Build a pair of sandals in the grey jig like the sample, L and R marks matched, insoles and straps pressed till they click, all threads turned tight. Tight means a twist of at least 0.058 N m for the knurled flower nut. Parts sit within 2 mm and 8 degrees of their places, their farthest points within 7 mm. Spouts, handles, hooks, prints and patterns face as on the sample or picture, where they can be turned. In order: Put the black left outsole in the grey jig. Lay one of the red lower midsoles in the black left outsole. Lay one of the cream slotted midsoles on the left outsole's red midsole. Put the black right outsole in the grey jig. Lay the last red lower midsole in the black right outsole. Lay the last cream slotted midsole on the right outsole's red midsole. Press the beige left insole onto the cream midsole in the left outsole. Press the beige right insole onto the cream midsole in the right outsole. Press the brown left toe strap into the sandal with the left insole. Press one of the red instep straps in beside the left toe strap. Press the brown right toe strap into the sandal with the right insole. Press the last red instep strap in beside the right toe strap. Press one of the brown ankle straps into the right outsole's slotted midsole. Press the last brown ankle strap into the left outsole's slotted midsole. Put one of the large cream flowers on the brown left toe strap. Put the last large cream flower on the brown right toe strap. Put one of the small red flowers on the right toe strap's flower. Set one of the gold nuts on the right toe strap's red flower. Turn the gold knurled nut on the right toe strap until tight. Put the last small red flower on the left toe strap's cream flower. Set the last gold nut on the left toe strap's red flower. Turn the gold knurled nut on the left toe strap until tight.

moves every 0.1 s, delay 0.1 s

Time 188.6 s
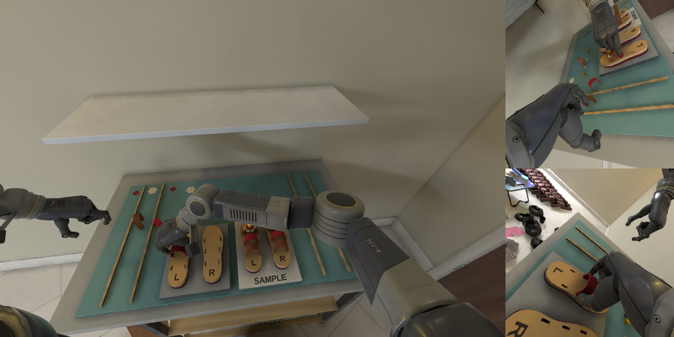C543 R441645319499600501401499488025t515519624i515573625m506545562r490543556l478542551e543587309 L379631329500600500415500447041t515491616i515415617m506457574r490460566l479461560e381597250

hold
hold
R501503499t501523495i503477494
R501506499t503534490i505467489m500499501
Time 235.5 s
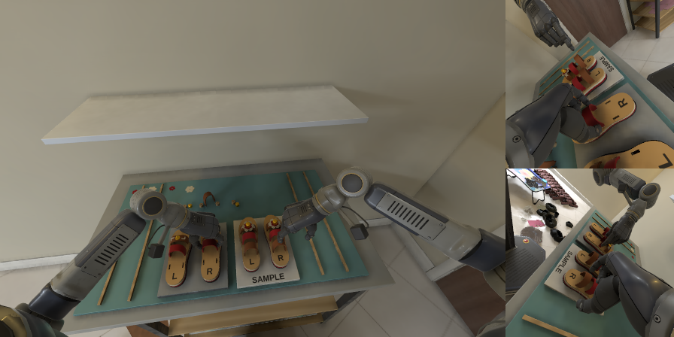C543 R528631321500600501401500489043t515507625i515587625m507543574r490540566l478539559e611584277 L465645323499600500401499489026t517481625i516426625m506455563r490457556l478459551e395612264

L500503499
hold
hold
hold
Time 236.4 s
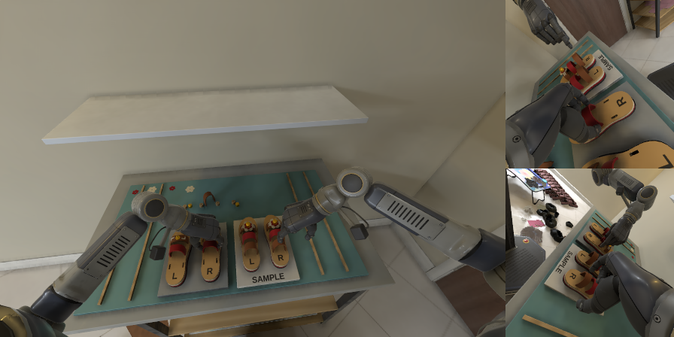C543 R528631321500600501401500489043t515507625i515587625m507543574r490540566l478539559e611584277 L465647324499600501401500488025t516480624i519427625m506455563r490457557l478459551e395613263

L500511497
hold
hold
hold
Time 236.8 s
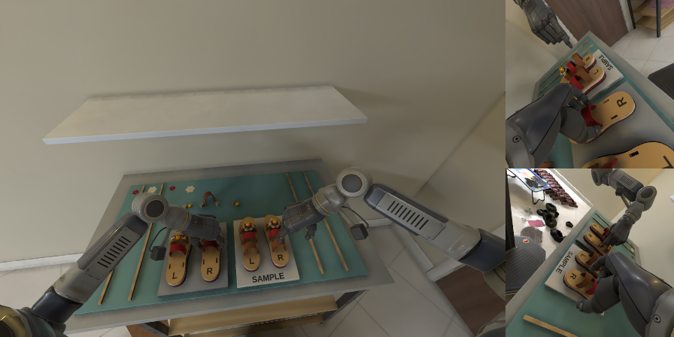C543 R528631321500600501401500489043t515507625i515587625m507543574r490540566l478539559e611584278 L465647324500600501401500488025t515481624i517427625m506455563r490457556l478459551e395614263

L499512500
L499513500
L499514499
L499515500
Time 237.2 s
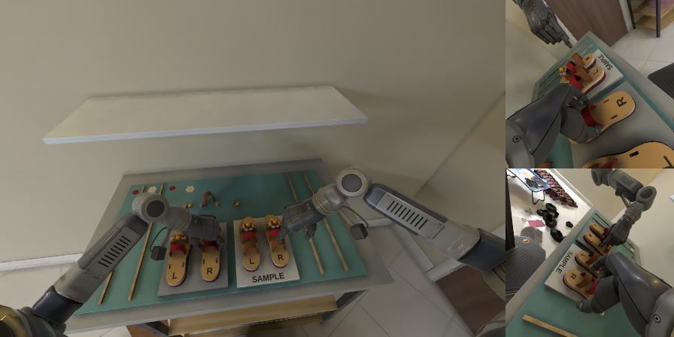C543 R528631322500600501401500489043t515507625i515587625m507543574r490540566l478539559e611584278 L465648324500600501401500488025t515481624i517428625m506455563r490457556l478459551e395614264

L499515500
hold
hold
L498510500t502480496i501518496
L498505500t500499500i500501500
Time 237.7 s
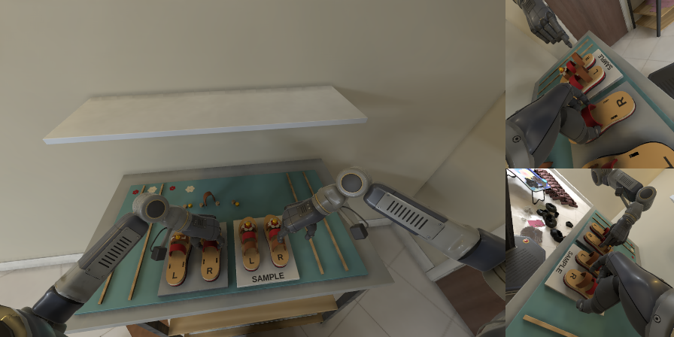C543 R528631322500600501401500489043t515507625i515587625m507543574r490540566l478539559e611584278 L465648324499600501401500488026t515482624i517428625m506455563r490457556l478459551e395614264

L499501500t500502500i500499500
L499497499t500501500
L499495499t500501500i500499500
Lt500502500i500498500
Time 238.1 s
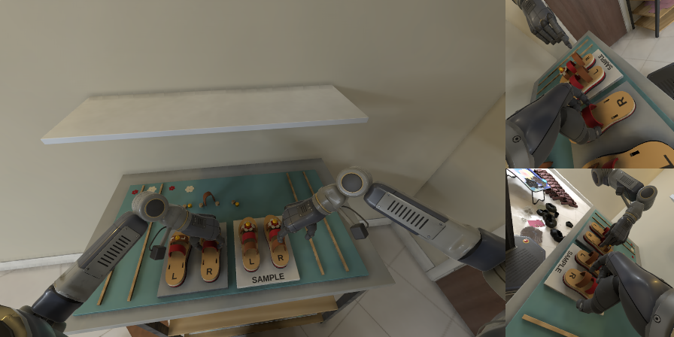C543 R528631321500600500401500489043t515507625i515587625m507543574r490540566l478539559e611584277 L465647323499600500401499488029t515484624i517425625m506455563r490457556l478459551e395613263

Lt500506500i500493500m500501505r500501502l501501503
Lt500505500i499492500m500501506r500502506l500501503
Lt500503500i498496500m500500506r500501504
Lm500500506r500501502l501501505
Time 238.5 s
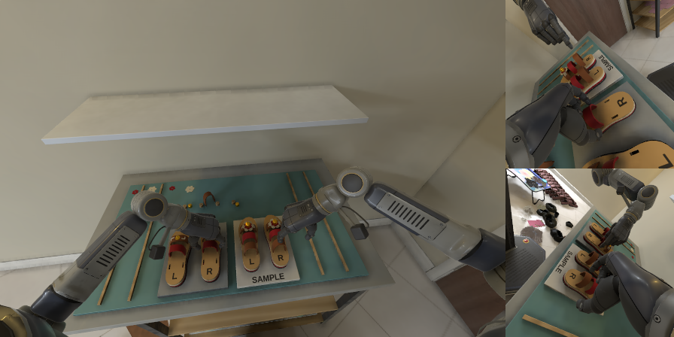C543 R528630321500600501401500489043t515507625i515587625m507543574r490540566l478539559e611584277 L464646323499600500401499488037t515489624i516418625m506456568r490459560l478460554e395613263

Lm500501505r500502504
Lm500501504l501501504
Lt500499500
Lr500500502
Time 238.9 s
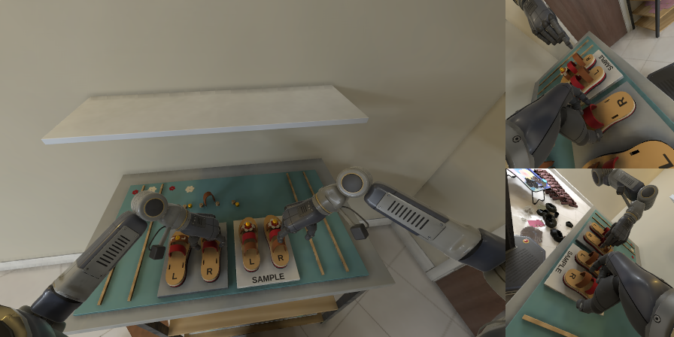C543 R528631321500600501401500489043t515507625i515587625m507543574r490540566l478539559e611584277 L465646323499600500401499488037t515489624i515418625m506457574r490461564l479461559e395613263

hold
Lr500499501
L500499499r500499501
L500496499
L500492499i500501500
L502486499t500494500i500506500m500500499
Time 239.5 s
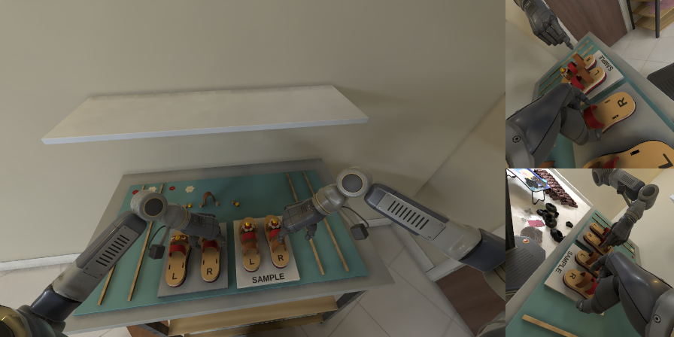C543 R528631321500600501401500489043t515507625i515587625m507543574r490540566l478539559e611584277 L465645323499600500401499488036t515489624i515418625m506457574r490460566l479461559e395613263

L505481500500498500500t500498500i500501500m499500500
L512479504500495499500m500500501e499492515
L518479509500492499500m500500501
L521484518500489500500
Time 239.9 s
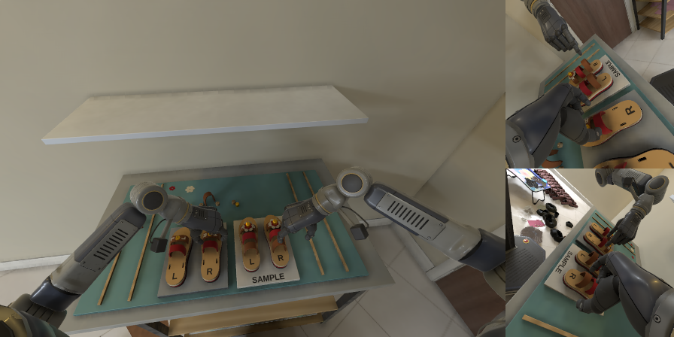C543 R528631321500600501401500489043t515507625i515587625m507543574r490540566l478539559e611584277 L468638325500600500401500483033t515486624i515420625m506457574r490460566l479461559e394611267

L519490527500487500500
L510497535500486500500
L500502541501486500500
L490507543501488499500e504494515
